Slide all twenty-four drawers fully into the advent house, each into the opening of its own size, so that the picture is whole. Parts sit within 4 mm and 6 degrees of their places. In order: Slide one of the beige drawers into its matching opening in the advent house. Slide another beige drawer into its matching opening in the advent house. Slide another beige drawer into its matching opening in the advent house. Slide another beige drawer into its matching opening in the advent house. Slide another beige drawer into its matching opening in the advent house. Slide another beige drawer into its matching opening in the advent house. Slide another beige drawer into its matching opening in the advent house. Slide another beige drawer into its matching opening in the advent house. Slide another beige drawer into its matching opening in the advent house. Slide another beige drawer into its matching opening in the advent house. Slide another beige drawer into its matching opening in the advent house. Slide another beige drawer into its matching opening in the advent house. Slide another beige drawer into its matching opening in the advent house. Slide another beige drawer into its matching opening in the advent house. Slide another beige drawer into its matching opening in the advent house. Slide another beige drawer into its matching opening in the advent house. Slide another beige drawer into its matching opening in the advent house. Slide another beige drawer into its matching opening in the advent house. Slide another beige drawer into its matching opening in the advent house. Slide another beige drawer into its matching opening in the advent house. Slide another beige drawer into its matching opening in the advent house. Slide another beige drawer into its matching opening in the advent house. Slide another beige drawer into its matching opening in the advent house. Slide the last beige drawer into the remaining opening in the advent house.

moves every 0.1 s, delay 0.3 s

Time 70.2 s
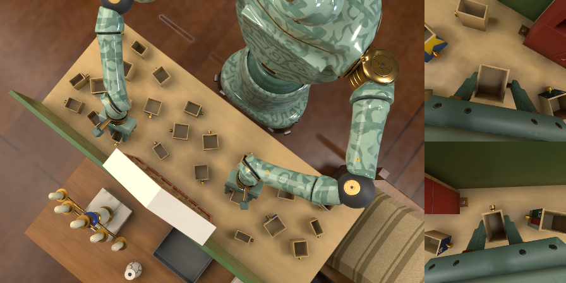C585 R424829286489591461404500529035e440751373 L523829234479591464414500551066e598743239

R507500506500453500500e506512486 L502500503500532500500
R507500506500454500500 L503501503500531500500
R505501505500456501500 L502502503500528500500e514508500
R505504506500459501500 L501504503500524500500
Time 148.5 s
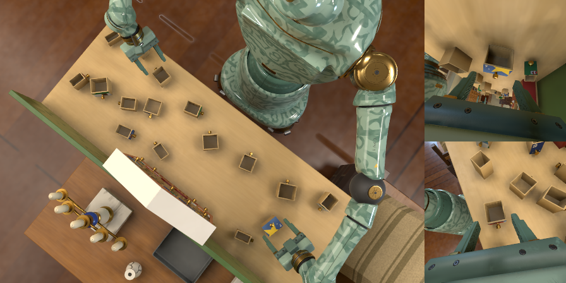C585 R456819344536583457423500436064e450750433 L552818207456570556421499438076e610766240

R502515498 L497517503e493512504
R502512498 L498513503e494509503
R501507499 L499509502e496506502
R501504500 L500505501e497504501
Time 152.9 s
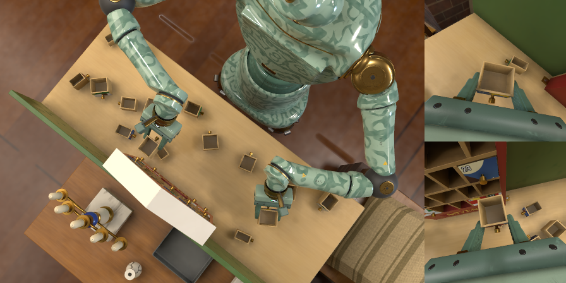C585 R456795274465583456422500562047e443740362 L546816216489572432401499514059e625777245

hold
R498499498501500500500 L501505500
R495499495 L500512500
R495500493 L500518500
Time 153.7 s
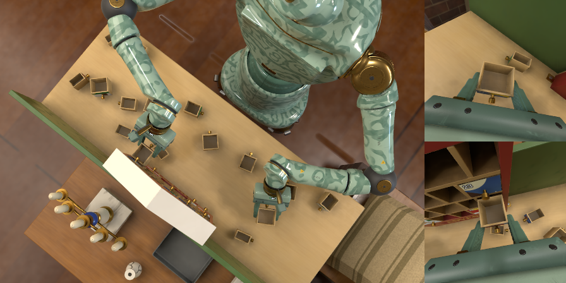C585 R452795270465583457422499562047e444741360 L546825216489571431401499515059e625780246

R492499490 L500510500
R496499494 L501505501
R499500498500500501510 L500502501500500501512
R500499499500500500507
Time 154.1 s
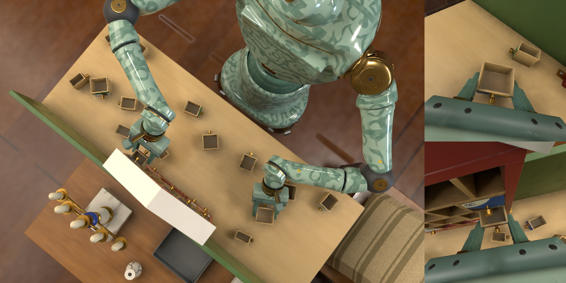C585 R449795266465583457421499562047e445742357 L546831216489571431401499515059e625782247

R500499500 L501499500500500500500
R503500505 L501497500
R506500509 L500493500
R508499511 L500487501
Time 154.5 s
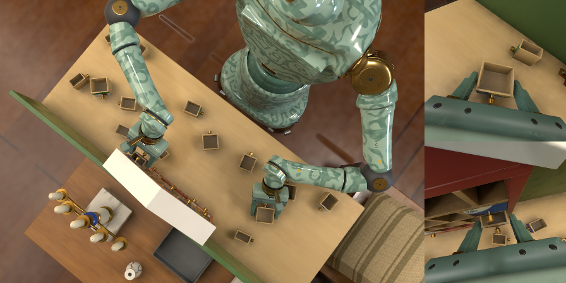C585 R448795264465583457422499562054e446742356 L546833216488571431401498515071e625783248

R508499511 L500480501
R505500507 L500474500
R503500504500500500464 L500471500e500488495
L501475500e500488495
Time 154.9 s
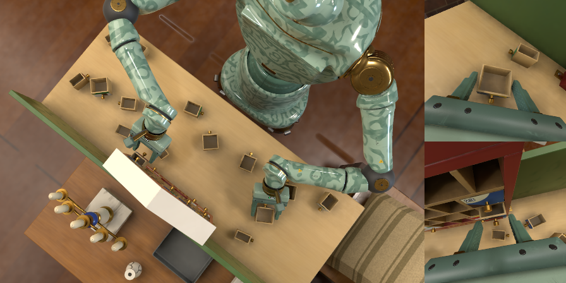C585 R451795268465583457422499562054e445742359 L546827216488571431401498515071e625781247

R502499501 L501482500
L500490500
hold
L500499501
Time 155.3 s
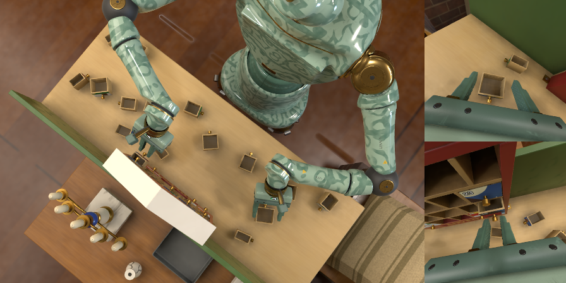C585 R452795269465583457422499562018e445742359 L546817216488571431401498516071e626777245

hold
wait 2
R497500497 L500497500500500500505
R493499492 L500493500
R492499489 L500488502501500500500
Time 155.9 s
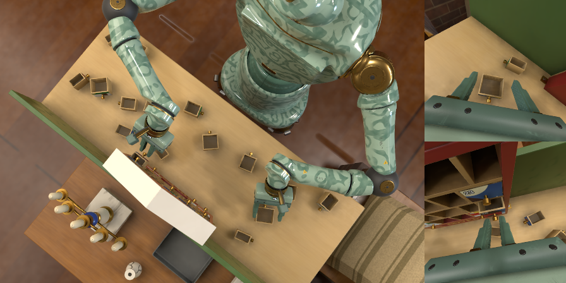C585 R452795269465583457422499562018e445742359 L546816216488571431401498515071e625777245

R492500489 L501485505503500499500
R493500492 L503493513508500499500
R495499495 L503503519511500498500
R498499497 L503512517510500498500
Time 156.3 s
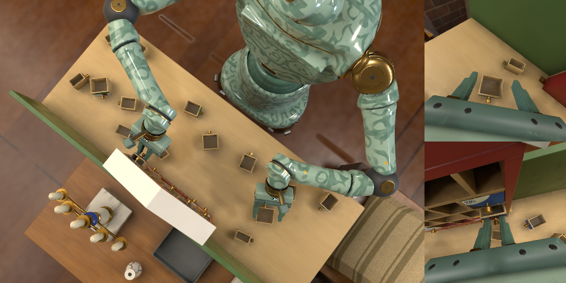C585 R449795266465583457422499562018e446742356 L546812217488572432401498515071e625775244

R500499500 L502515510508500499500
R505499507 L501513505
R512499515500497500540 L500508502
R517500523501485500540
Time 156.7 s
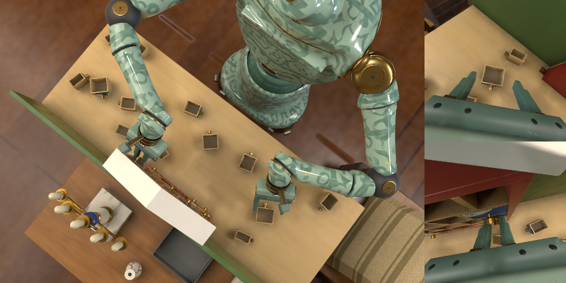C585 R447796264465583457422499562018e446743356 L547814224490582443401499515076e625775244

R519502527502472499540e485503537
R516504525502462499523
R513505522503457499500
R510505520504454500500
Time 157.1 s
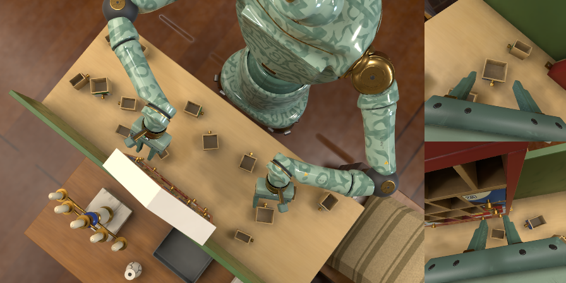C585 R452795269469584454416499554047e444743361 L547818224490583445401499515076e625776245

R509504519503454500500
R508505519503454500500
R507505520503453501500 L501500500
R506505519503454502500
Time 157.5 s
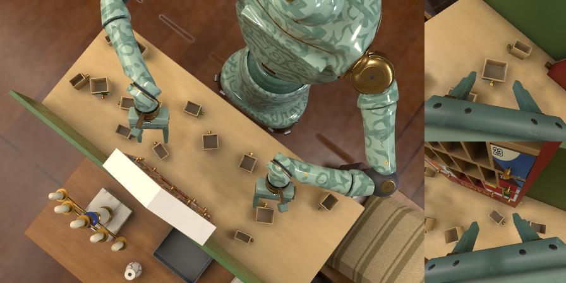C585 R458798279502586449400499494070e439747376 L547817224490583445401499515076e625776245

R505506519502455502500
R503507519502454502500
R501508519502453503500
R499508518501454503500
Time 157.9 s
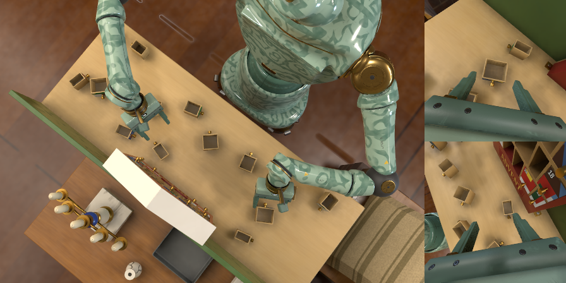C585 R461800289535589469434500425070e439752376 L547818224490583445401499515076e625776245

R496509517500455503500e506500479
R493511515500455503500e507500478
R491512513499455503500e508503479
R488514511499455503500
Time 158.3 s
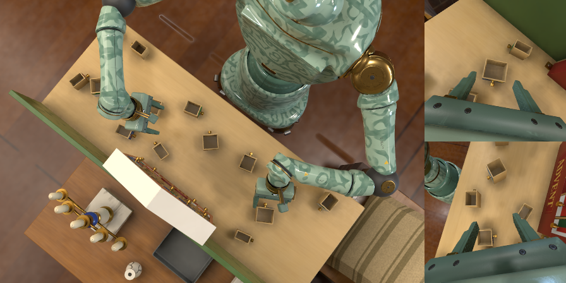C585 R461804297543590500499500400070e441754368 L547818224490583445401499515076e625776245

R486515510498455503500
R484518509498456503500
R483519508498460503500
R489518505498473501500
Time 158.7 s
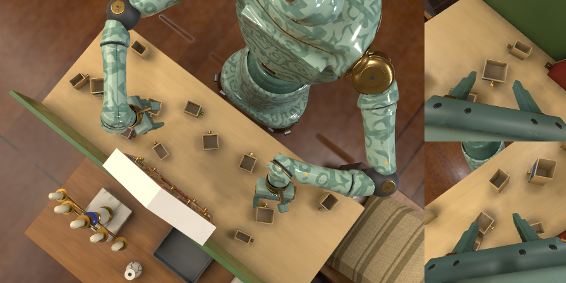C585 R456809303531592525564500423070e445757359 L547818224490583445401499515076e625776245

R495515503499485500500
R498509501
R500502500500499501500
hold
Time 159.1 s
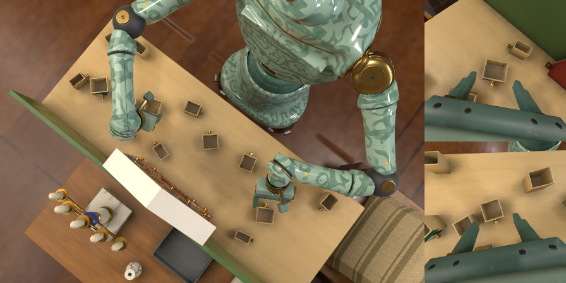C585 R450818305514593534593500464070e447763358 L547818224490583445401499515076e625776245

hold
R500504501500500500500 L500504500
R500510502500499500500 L500509499
R500515503 L500514498
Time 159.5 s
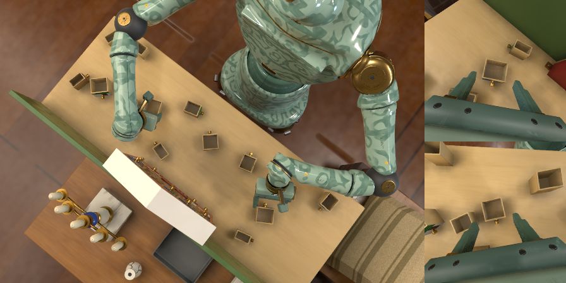C585 R450819305512593535594500467070e447763358 L547818224490583445401499515076e625776245

R500519503 L500518497
R501520503 L500519497
R501519503 L500518497
R501515502500500500500 L500514498
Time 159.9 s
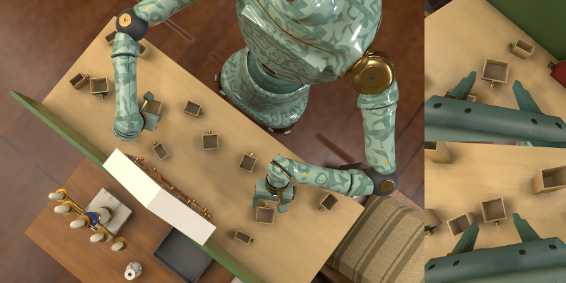C585 R450824306512593535595500468070e448768358 L547823223490583445401499515076e626779246

R500510502 L500509498
R500505501 L500506499500499500500
R501503501 L500503500
hold
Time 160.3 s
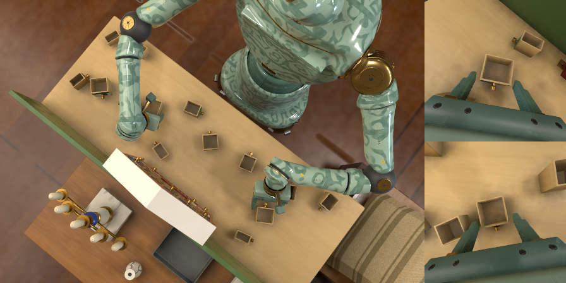C585 R450832307512593535595500468070e449772359 L547829222490583445401499515076e626781247

hold
R500500500500500500460 L500499501500500500460
R500500500500500500460 L500499501500500500460
R500499500500500500460 L500500500500500501460
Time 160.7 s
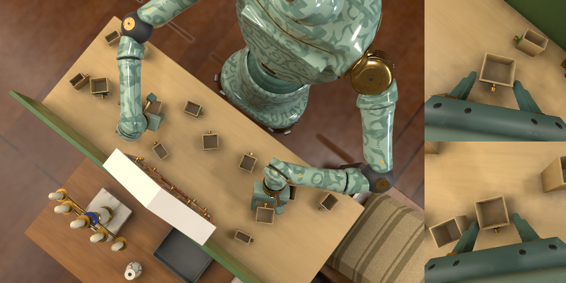C585 R450833308512593535595500468070e449773359 L547831222491583445401499514076e625782247

R500499501500500500490 L501500500500500501490
R501499501500500500490 L501499500500500500490
R501497500500500500490 L500497500500500500490
R500493500 L500493500
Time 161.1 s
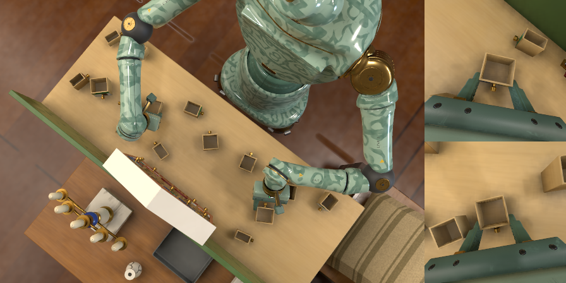C585 R450833307512593536595500468053e449773359 L547831222490583445401498514059e625782247

R500486501 L501486501
R500480501 L501480501
R500476501 L500476500e499488494
R500476501 L500476500
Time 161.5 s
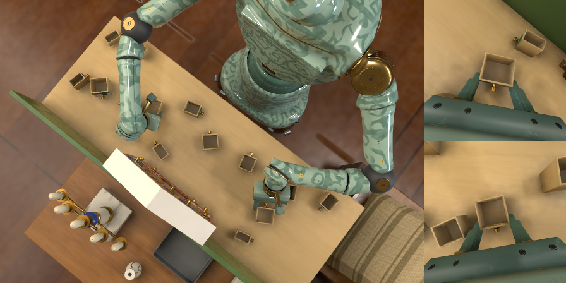C585 R450832307512593535595500468053e449772359 L547830222490583445401498514059e626781247

R500478500 L500478500
R500483500 L500483501
R500490500 L500490500
R500496501
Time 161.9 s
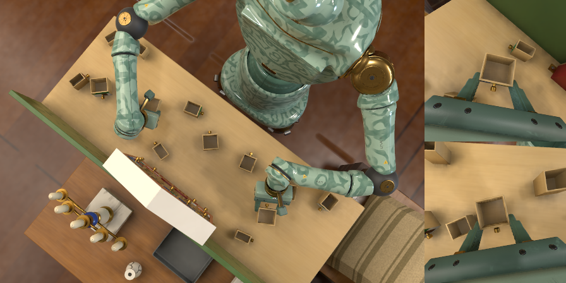C585 R450821308512593535595500468053e446764359 L547819222490583445401498515059e625776245

hold
hold
R501491500500501500500
R502481498500506500500
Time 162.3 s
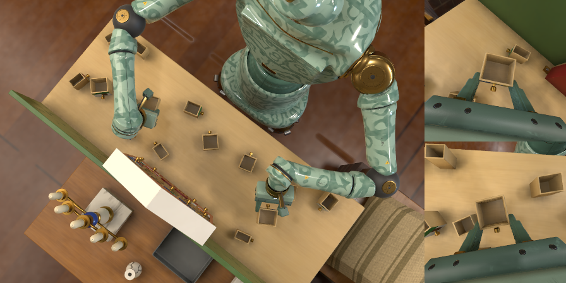C585 R450818308512593535595500468053e446762359 L547816221490583445401498514059e625775244

R508474493500519500500
R513472487500533500500 L501499501
R514473484500541500500 L501496501
R513476484500544500500 L500492501
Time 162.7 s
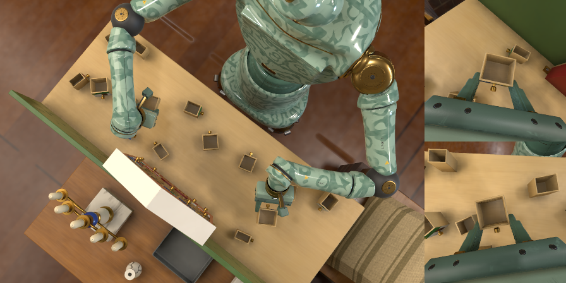C585 R451812307514593534592500460053e445757359 L547816221490583445401498514059e625775244

R512479485500545500500 L497486502500501500500
R511481485500546500500 L493481503500502500500
R509482485500545500500 L486478507500505499500
R508483486499545500500 L479476511500507500500
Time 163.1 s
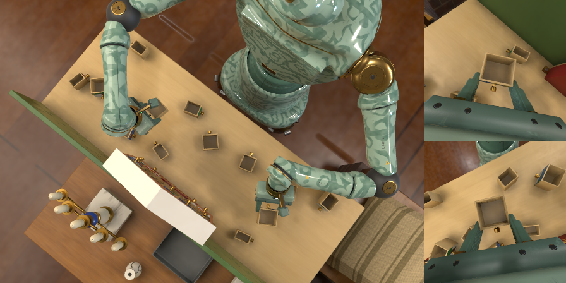C585 R457801299531593519551501414053e444749361 L547813222490583445401498515059e625774244

R507484486499546500500 L475476512500509500500
R507484486500546500500 L473476513500511500500
R506484486500545500500 L473477514500512500500
R505484486500546500500 L472478515500513500500
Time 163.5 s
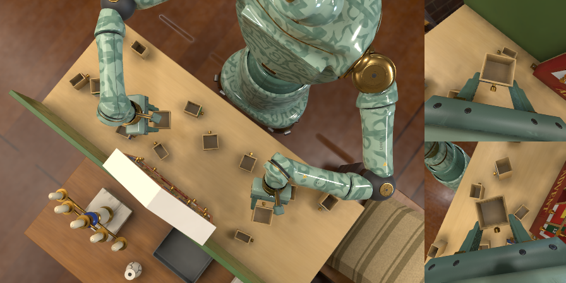C585 R461794293535594494482501402053e441745368 L539804225486583446403498523059e617770241

R505484487500545500500 L472479515500513500500
R505484487500546500500 L471479515500513501500
R506484487500546500500e507471493 L470480515500512501500
R506484486500546500500 L470482514499511500500
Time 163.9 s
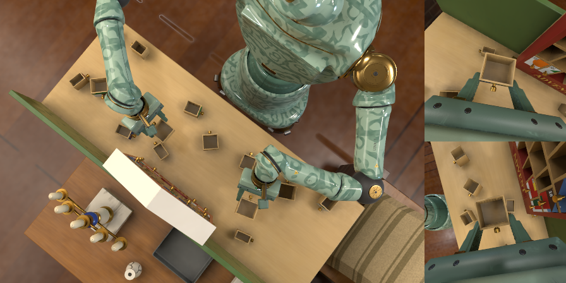C585 R463787286522594473423500437053e441738372 L527794232476583450409499541059e607767240

R506482486499546500500 L470483511499510500500
R506482485499545500500 L471486506500508500500
R503482481500543500500 L477491496500505501500
R498484477500538500500 L484496488500503501500
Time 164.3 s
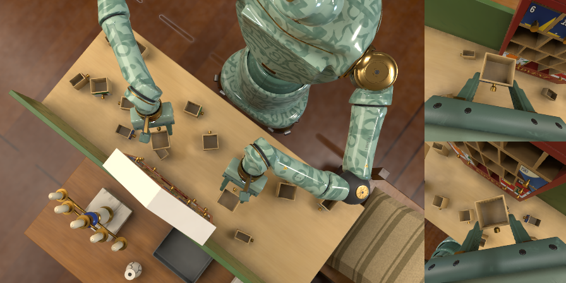C585 R465780280499594465400499502053e445724366 L514785238468583454418499557059e596764241

R493491479500524500500 L491499487
R490497484499510500500 L495500492
R492499492 L497499498
R498499498 L499499500
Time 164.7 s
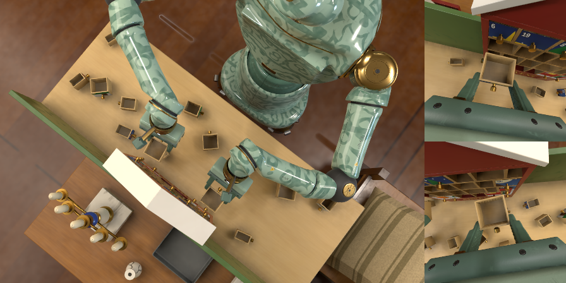C585 R465773271479594472419499558053e456714353 L504782236464583457422499563059e590763242

R501499500500500500500
hold
hold
R498500498 L498500498
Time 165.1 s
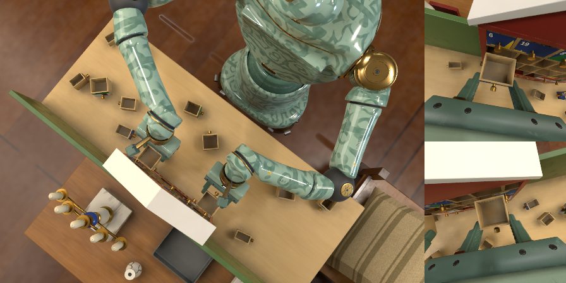C585 R462773267477593472422499562053e456715351 L503782234464583457422499563059e589764242

R496500494 L496499495
R495500492 L495499493
R494499492 L494499492
R494498491 L492499490500500500500
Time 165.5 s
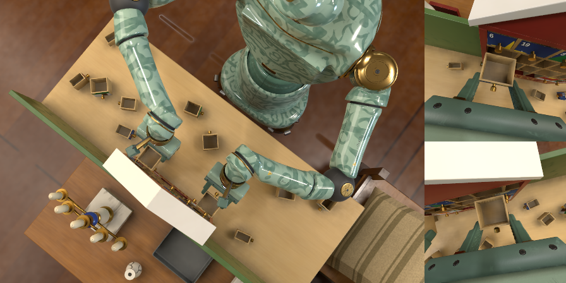C585 R462773267477594473422499562053e457715351 L503782234464583457422499563059e589764243

R493499490 L491499488
R493500491 L491500488
R494499492 L493499491
R496499495 L496499495
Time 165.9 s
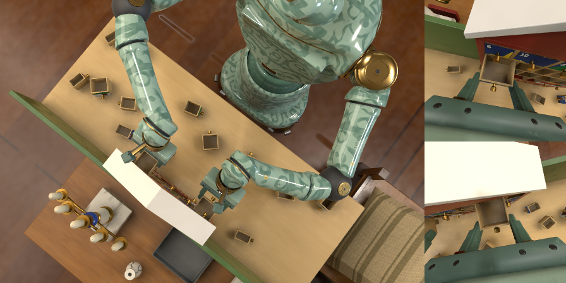C585 R459773263477594473422499562053e458717348 L500782230464583457422499563059e587764243

R499500498500500500510 L498499497500500500510
R500500499500500500507 L500499499500500500507
R500499500
hold
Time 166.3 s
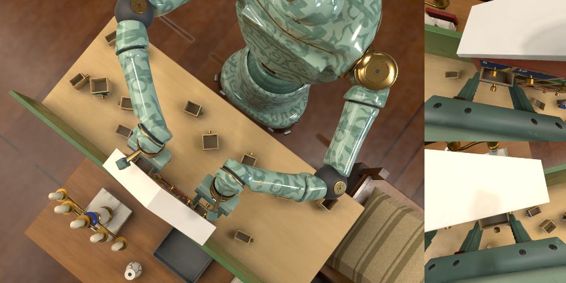C585 R456773259477594473422499562053e459719345 L496782226464583457422499563059e584763244

R501499502
R504499505 L503500505
R506499508499500501500 L507500509e504505499
R508499511495500504500e494491514 L509499511
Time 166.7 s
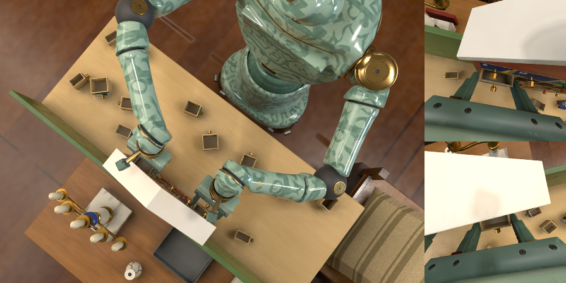C585 R456773259478594473422499562060e459719345 L496782225464583457422499563066e584763244

R509498512491500507500e493487519 L508499511
R507497509490499508500 L506499508
R503498504491499507500 L503500504500500500460
R500499500494500504500 L501500501500500500460
